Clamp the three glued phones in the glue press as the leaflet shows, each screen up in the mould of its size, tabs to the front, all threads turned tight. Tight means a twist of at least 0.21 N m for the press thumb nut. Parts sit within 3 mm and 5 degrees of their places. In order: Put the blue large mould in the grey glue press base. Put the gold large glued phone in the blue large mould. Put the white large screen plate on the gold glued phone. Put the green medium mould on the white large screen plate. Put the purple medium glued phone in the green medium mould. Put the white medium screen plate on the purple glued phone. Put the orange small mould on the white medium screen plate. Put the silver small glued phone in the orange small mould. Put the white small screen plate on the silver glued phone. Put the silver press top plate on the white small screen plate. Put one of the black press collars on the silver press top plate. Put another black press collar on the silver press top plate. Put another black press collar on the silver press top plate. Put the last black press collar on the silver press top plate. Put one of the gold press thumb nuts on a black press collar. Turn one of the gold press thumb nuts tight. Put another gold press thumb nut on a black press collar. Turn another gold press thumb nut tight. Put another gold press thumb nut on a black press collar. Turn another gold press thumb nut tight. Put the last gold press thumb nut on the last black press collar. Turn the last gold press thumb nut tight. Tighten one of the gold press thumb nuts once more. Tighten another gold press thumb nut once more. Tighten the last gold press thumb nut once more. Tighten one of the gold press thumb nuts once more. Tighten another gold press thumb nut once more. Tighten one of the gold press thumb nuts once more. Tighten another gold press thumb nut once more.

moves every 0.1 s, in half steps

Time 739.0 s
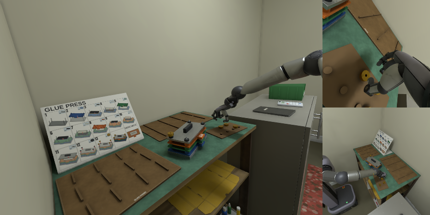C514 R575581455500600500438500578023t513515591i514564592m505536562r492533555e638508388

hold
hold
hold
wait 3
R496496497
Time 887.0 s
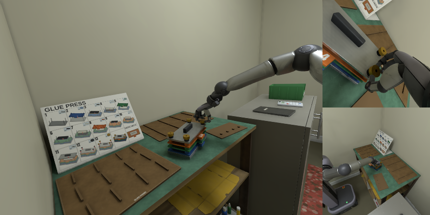C514 R542571432500600500423500563013t514520591i514557592m506536562r491534555e624502387

R500498498500516498500t500501498i500497498
R500498498500522498500t501510496i501490495m500500498r500500498
R501498496502526498500t502519492i503484490m500500497
R501498496502528500500t503520491i504482489r500500497
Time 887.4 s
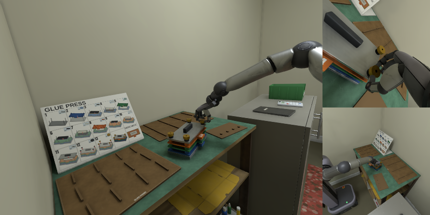C514 R542571432500600500429500570013t513520590i514555591m506536561r491534555e621498385

R500498498500530500500t504521490i504480488m500500497
R500498498500530500500m500500497r500500498
R500498498500528500500r500500498
R502500500500522500500t507521490m500500497r500500498
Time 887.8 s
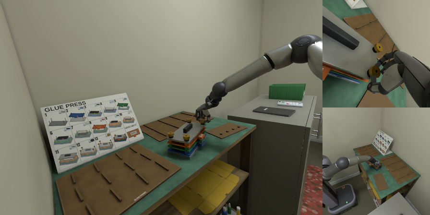C514 R542571432500600500444500583012t510521591i515556592m506536557r491534552e616494381

R502500500500516500500
R502500500500514500500m500500498r500501498
R500500498500512500500
R500500498500512500500t509521489m500501498r500501498
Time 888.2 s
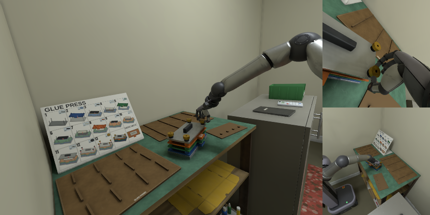C514 R542571432500600500451500587012t509521591i515556592m506536554r491535549e614493380

R500500498502510500500
R500498498500498500500
Rt510521489r500501499
hold
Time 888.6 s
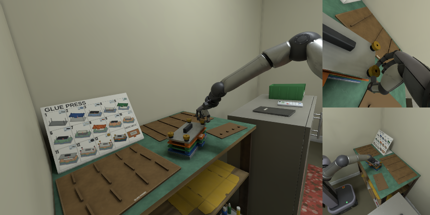C514 R543571432500600500451500587012t510522591i515556592m506537553r491535548e614493380

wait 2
Rt507517493i503483491
Rt503507497i501493497
R496500497t500499500i500501500
Rt500498500i500502500
Rt500496500i500503500
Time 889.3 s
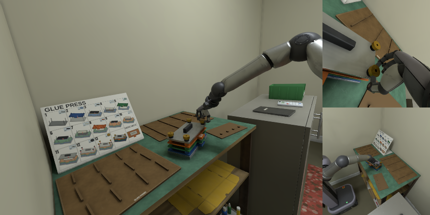C514 R543571432500600500451500587014t510521591i515557592m506537553r491536547e614493380

Rt500495501i500504500
R498498498t501495500i499505499m500499504r500499503
Rt502498499i499503499m500499506r500498505
Rt503501499m500499507r500498506
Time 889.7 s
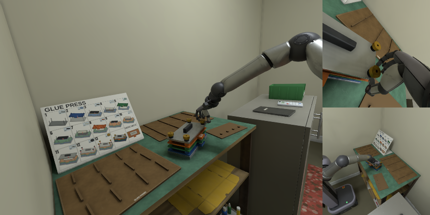C514 R542571432500600500451500587021t511515591i514562591m506536556r491535550e613493380

Rm500500505
R498494498m500500504r500500503
R496478499500498500500
R489458504500492500500
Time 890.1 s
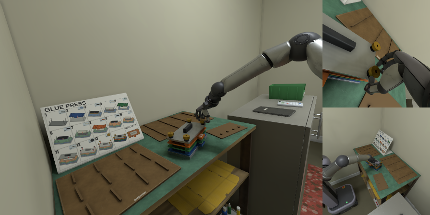C514 R542570432500600500451500587019t513517591i514562591m506536562r491534555e614493380

R461458523500468500500
R431472544500442500500
R418496556500430500500
R425514553502436500500
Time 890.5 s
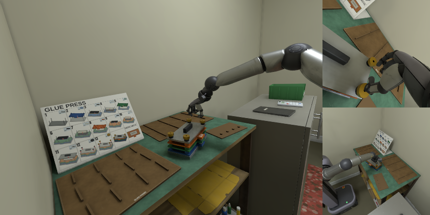C514 R532564438501600499429501570019t513517591i514562591m506536562r491534555e612503386

R453528534502456500500
R477536514
R493528503
R498514498
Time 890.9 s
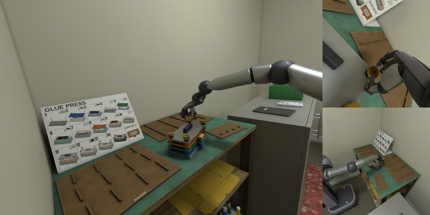C514 R526569443501600500417501556019t513517591i514562591m506536562r491534555e607513391

hold
hold
hold
R501498496500502500500t501503500i501497500
R501498496500504500500t501504500i501495500
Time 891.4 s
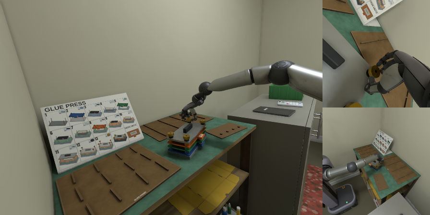C514 R526571443501600500417500556018t513518591i514562591m506536562r491534555e607513391

Rt501504500
Rt500501500i500495500
R498498498500508500500t500498500i500496501
R498498498500516500500i500496501
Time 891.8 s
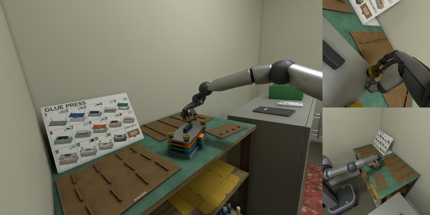C514 R526571443500600500418500557014t514520591i514556591m506536562r491534555e607513390

R501498496502522500500t501504499i501497499
R501498496502526500500t501513496i502490494m500500498r500500498e494482491
R501498496500528502500t502520492i503484489m500500497
R500498498500528500500t503520491i504482488r500500498
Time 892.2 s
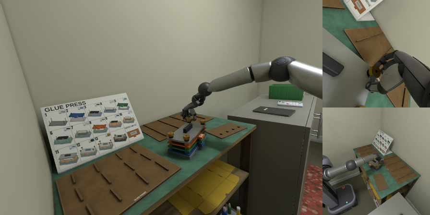C514 R526571443500600500428500569012t513521591i516555592m506536561r491534553e606509389

R498498498500528500500t503521491i502480488m500500497r500500498
R498498498500528500500t503521490m500500497r500500498
R502498500500530500500t506521490r500500498
R502498500500528500500m500500497r500500498
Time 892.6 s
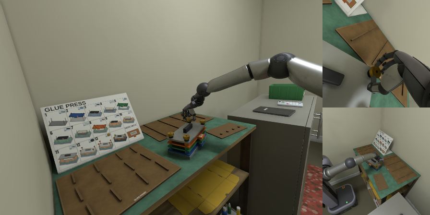C514 R526571442499600500441500580012t509521591i517556592m506536557r491534551e602506386

R502498500502524498500
R502498500502518498500t509521490m500500497r500501498
R504498501500514500500
R500498498500500500500t511521489m500501498r500501498
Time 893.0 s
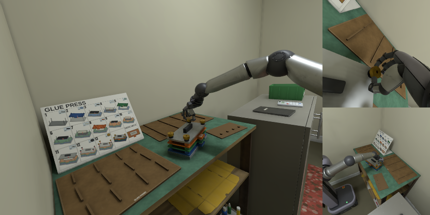C514 R526571442500600500450500587011t507522591i517555592m506536554r491535549e600504384

hold
hold
Rt512521489m500501500r500501499
hold
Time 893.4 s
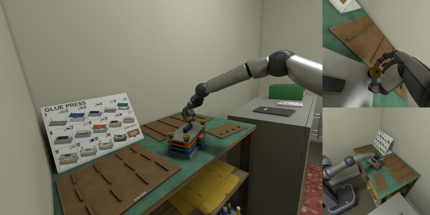C514 R526571442500600500448500585012t508522591i517556592m506538553r491536547e600504384

Rt510519490
Rt506509497i500491496
Rt500499500i500501500m500499500r500499501
Rt500498500i500502500
R500500500t499496500i500503500
Rt499495501i500504500
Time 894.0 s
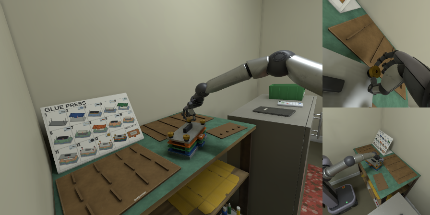C514 R526571442500600500448500586016t507519591i517558593m506537553r491535548e600505384

Rt501491500i499510499m500500503r500499502
Rt502492499i497510499m500500505r500499504
Rt503495499m500500506r500499505
Rt504498500i497503500m500500505r500500505
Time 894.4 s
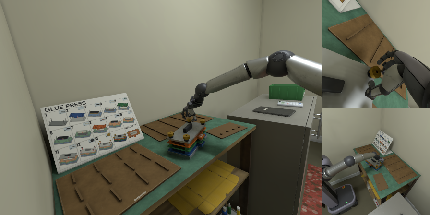C514 R526571442500600500449500586029t509511591i515568592m506537558r491534552e600505384

Rm500500504
Rt503500500i499500500
R501496496m499500502
R501484496
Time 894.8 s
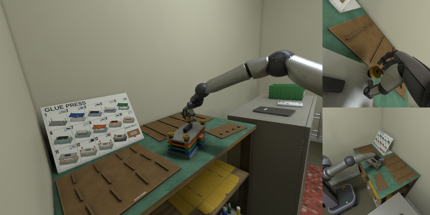C514 R526571442500600500449500586029t513510591i513568592m505537562r491534555e600505384

R500466498m500500501r501499501
R501444494
R506422489
R517410477
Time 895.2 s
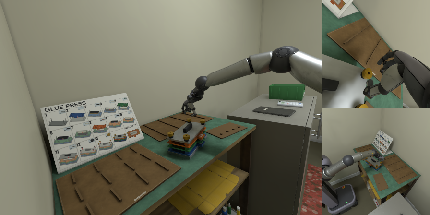C514 R527561441500600500449500586029t513510591i513568592m505537562r492533556e601501383

R530408461
R535412452e555446476
R538418450e557452476
R530432457
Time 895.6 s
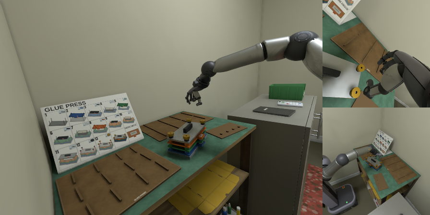C514 R533546434500600501449499586029t513510591i513568592m505537562r492533556e610492379

R522450467
R512470478
R506486489
hold
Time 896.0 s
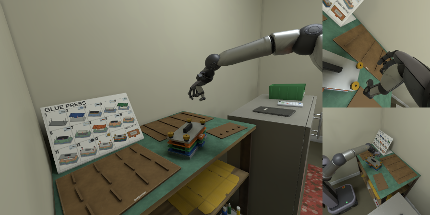C514 R535541430500600500449499586029t513510591i513568592m505537562r492533556e615488376

hold
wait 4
R496498497
hold
hold
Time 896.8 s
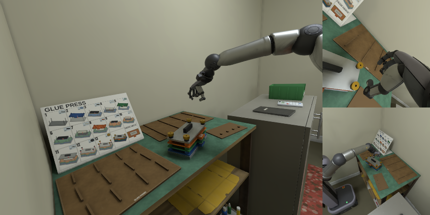C514 R535541431500600500449500586029t513510591i513568592m505537562r492533556e614488376

hold
hold
hold
hold
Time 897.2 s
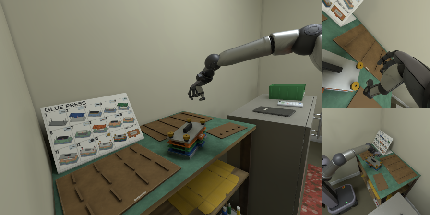C514 R535541431500600500449500586029t513510591i513568592m505537562r492533556e614488376

hold
hold
hold
hold
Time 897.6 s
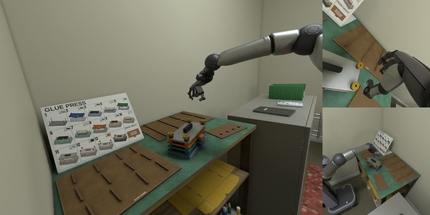C514 R535541431500600500449500586029t513510591i513568592m505537562r492533556e614488376

done
